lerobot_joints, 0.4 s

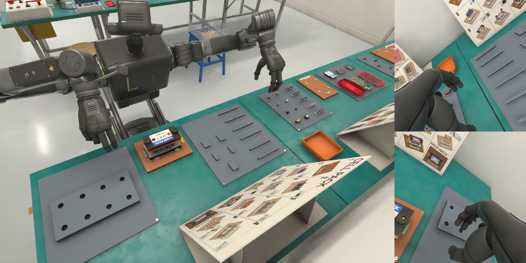R joints 153 56 -95 120 90 -92 70, 494 -219 134, 0 0 -100, 99 -13 0, 38, tips 15 20 124, 24 73 125, 6 73 126, -10 40 66, -21 40 59. L joints 137 77 -75 107 89 -94 31, 503 388 147, 0 -1 -100, -100 -1 0, 74, tips 15 -2 124, 24 -91 126, 7 -91 125, -10 -40 66, -21 -39 59. Torso joints 74. Base. Camera 960 -217 639, -55 37 -75, 50 86 5
{"right_j1.pos": 153.1, "right_j2.pos": 56.1, "right_j3.pos": -95.2, "right_j4.pos": 120.5, "right_j5.pos": 90.0, "right_j6.pos": -91.9, "right_j7.pos": 70.4, "right_grip.pos": 40, "right_thumb_x.pos": 14.8, "right_thumb_y.pos": 20.4, "right_thumb_z.pos": 124.1, "right_index_x.pos": 23.9, "right_index_y.pos": 73.2, "right_index_z.pos": 125.3, "right_middle_x.pos": 6.2, "right_middle_y.pos": 73.5, "right_middle_z.pos": 125.6, "right_ring_x.pos": -10.0, "right_ring_y.pos": 39.9, "right_ring_z.pos": 66.0, "right_little_x.pos": -21.1, "right_little_y.pos": 39.5, "right_little_z.pos": 59.4, "left_j1.pos": 136.7, "left_j2.pos": 76.7, "left_j3.pos": -75.2, "left_j4.pos": 107.2, "left_j5.pos": 88.6, "left_j6.pos": -94.3, "left_j7.pos": 30.6, "left_grip.pos": 77, "left_thumb_x.pos": 14.9, "left_thumb_y.pos": -2.2, "left_thumb_z.pos": 124.2, "left_index_x.pos": 23.8, "left_index_y.pos": -90.7, "left_index_z.pos": 125.5, "left_middle_x.pos": 6.5, "left_middle_y.pos": -90.9, "left_middle_z.pos": 125.2, "left_ring_x.pos": -9.9, "left_ring_y.pos": -40.1, "left_ring_z.pos": 65.9, "left_little_x.pos": -21.5, "left_little_y.pos": -38.7, "left_little_z.pos": 59.5, "t1.pos": 74.1, "forward.pos": 0.0, "left.pos": 0.0, "turn_left.pos": 0.0}

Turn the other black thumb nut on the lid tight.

{"right_j1.pos": 149.6, "right_j2.pos": 60.3, "right_j3.pos": -90.7, "right_j4.pos": 120.4, "right_j5.pos": 90.7, "right_j6.pos": -90.3, "right_j7.pos": 60.2, "right_grip.pos": 40, "right_thumb_x.pos": 15.0, "right_thumb_y.pos": 20.1, "right_thumb_z.pos": 124.1, "right_index_x.pos": 24.2, "right_index_y.pos": 72.6, "right_index_z.pos": 124.9, "right_middle_x.pos": 5.7, "right_middle_y.pos": 73.9, "right_middle_z.pos": 125.2, "right_ring_x.pos": -10.1, "right_ring_y.pos": 40.7, "right_ring_z.pos": 65.3, "right_little_x.pos": -21.0, "right_little_y.pos": 39.8, "right_little_z.pos": 59.3, "left_j1.pos": 137.0, "left_j2.pos": 76.6, "left_j3.pos": -75.0, "left_j4.pos": 107.1, "left_j5.pos": 88.7, "left_j6.pos": -94.6, "left_j7.pos": 30.6, "left_grip.pos": 77, "left_thumb_x.pos": 14.9, "left_thumb_y.pos": -2.3, "left_thumb_z.pos": 124.2, "left_index_x.pos": 23.8, "left_index_y.pos": -90.9, "left_index_z.pos": 125.5, "left_middle_x.pos": 6.4, "left_middle_y.pos": -90.4, "left_middle_z.pos": 125.2, "left_ring_x.pos": -9.9, "left_ring_y.pos": -40.2, "left_ring_z.pos": 65.9, "left_little_x.pos": -21.2, "left_little_y.pos": -38.6, "left_little_z.pos": 59.5, "t1.pos": 72.8, "forward.pos": 0.1, "left.pos": -0.1, "turn_left.pos": 0.0}
